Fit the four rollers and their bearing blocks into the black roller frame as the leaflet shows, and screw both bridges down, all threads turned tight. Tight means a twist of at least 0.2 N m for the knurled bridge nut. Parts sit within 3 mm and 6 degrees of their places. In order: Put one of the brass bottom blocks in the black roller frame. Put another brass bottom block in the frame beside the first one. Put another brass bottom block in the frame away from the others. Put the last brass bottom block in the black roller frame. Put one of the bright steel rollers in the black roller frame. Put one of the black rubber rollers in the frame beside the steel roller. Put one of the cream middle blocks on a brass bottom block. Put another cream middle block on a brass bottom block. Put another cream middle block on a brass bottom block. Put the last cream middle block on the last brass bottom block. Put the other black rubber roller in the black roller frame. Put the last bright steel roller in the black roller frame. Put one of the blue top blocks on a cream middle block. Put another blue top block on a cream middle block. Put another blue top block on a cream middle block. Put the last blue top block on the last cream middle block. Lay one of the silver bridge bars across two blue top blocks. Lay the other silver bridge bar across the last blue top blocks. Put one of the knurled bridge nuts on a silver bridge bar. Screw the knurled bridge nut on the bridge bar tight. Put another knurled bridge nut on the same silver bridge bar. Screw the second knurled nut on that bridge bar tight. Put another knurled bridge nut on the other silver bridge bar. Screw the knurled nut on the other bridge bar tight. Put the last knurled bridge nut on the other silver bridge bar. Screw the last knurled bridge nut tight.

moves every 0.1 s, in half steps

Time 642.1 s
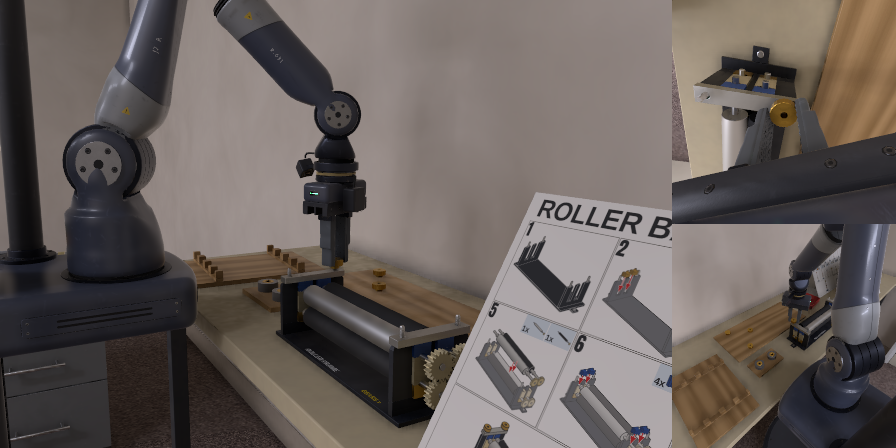C510 R499557486500600500564500577026e448432483

R500500500500606500500
R500500500500608500500
R500500500498606499500
R500500500498606499500
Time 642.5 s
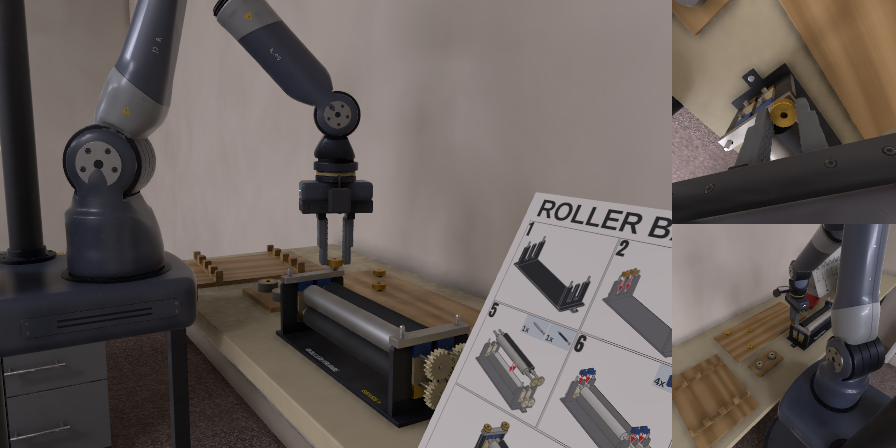C510 R499557486500600500600500507026e448432483

R500500500500608500500
R500500500501606498500
R500500500501606498500
R500500500500608500500
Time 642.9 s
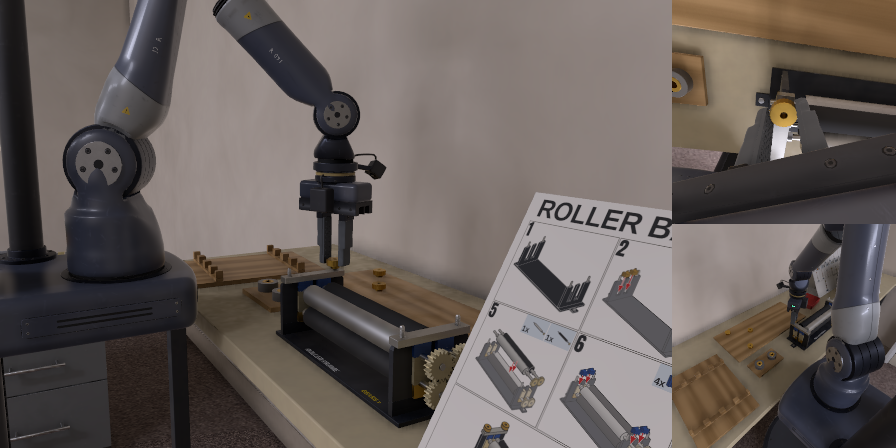C510 R499557486500600500574500433026e448432483

R500500500500606500500
R500500500500604500500
R500500500498606499500
R500500500498608499500
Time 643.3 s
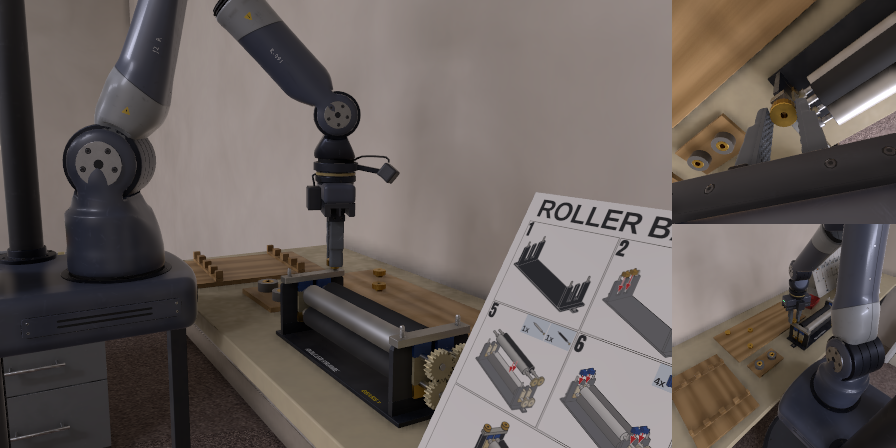C510 R499557487500600500503500400026e448432483

R501500498500608500500
R501500498500606500500
R501500498498606499500
R501500498498604499500
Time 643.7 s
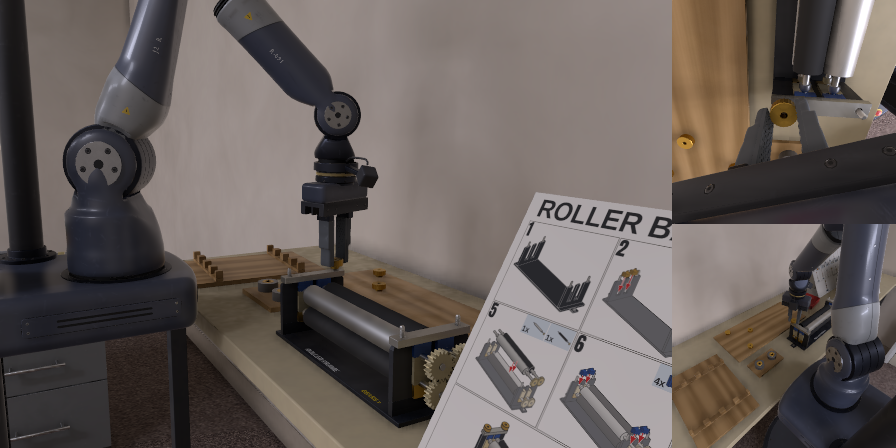C510 R499557487500600500436500423026e448432483

R501500498498604499500
R501500498498606499500
R501500498498606499500
R501500498498606499500
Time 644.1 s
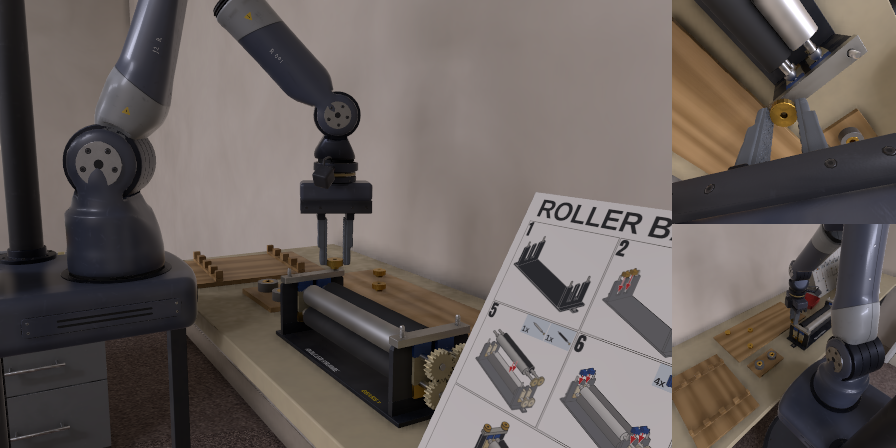C510 R499557487500600500400500502026e448432483

R501500498498606499500
R501500498498606499500
R501500498498606499500
R501500498498606499500
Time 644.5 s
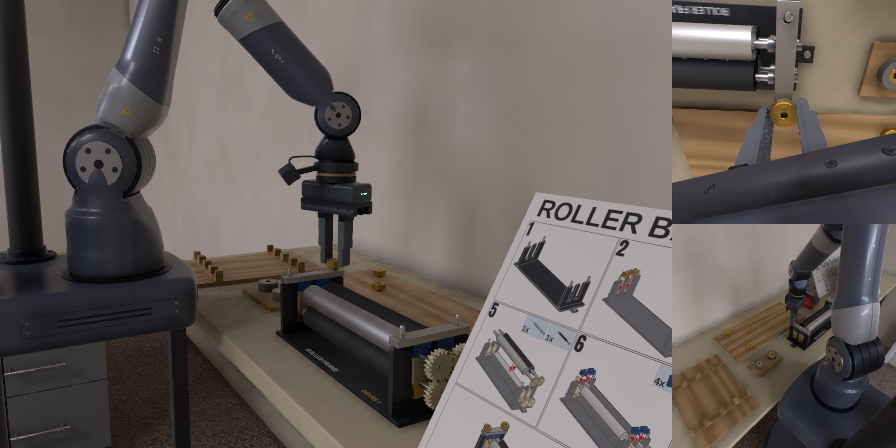C510 R499557487500600500432500573026e448432483

R501498498499600498500
R501498498499560498500
R501498498500522500500
hold
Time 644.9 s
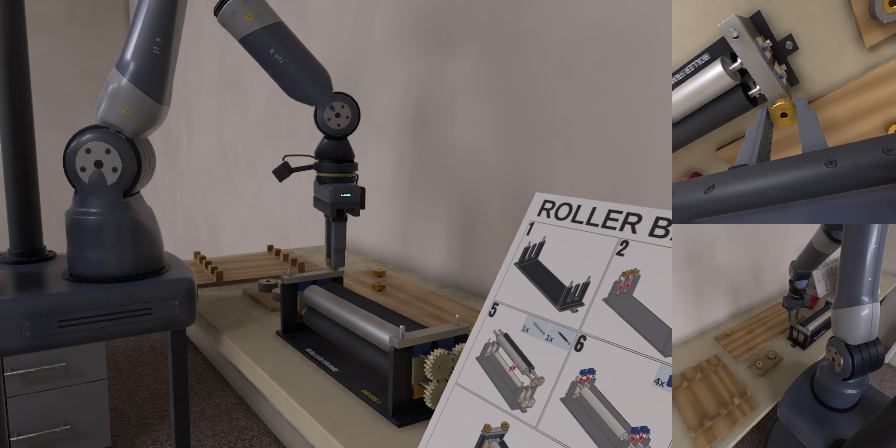C510 R499557487500600500474500596026e448432483

hold
R500500500500484500510
R500500500500464500508
R500500500500434500500
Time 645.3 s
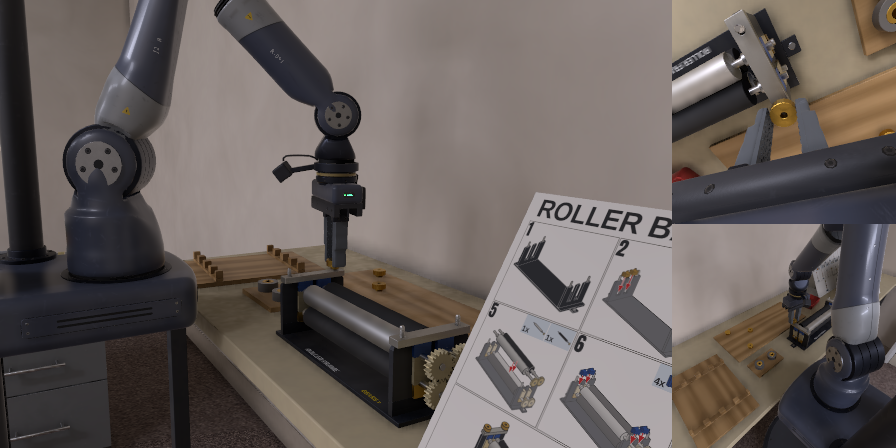C510 R499557487500600500466500594026e448432483

R501500498500406500500
R501500498500394500500
R501500498500392500500
R498500499502394501500
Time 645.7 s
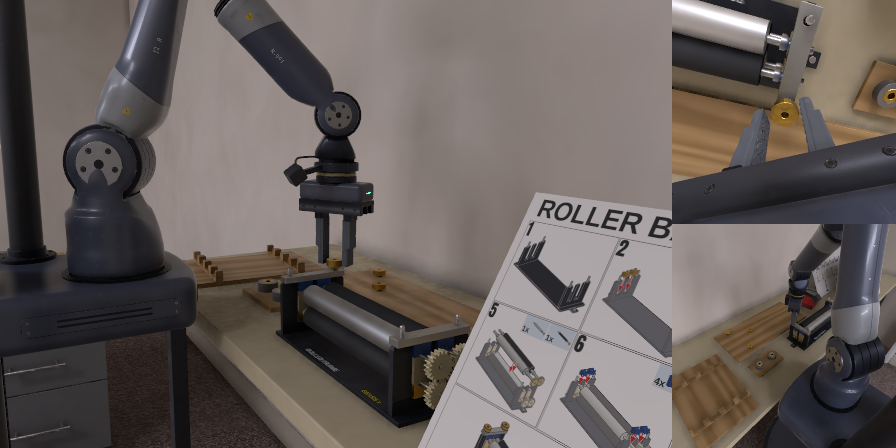C510 R500557486500600500413500550033e448432483

R498500499502394501500
R498498499500394500500
R498498499500392500500
R500500500502392501500
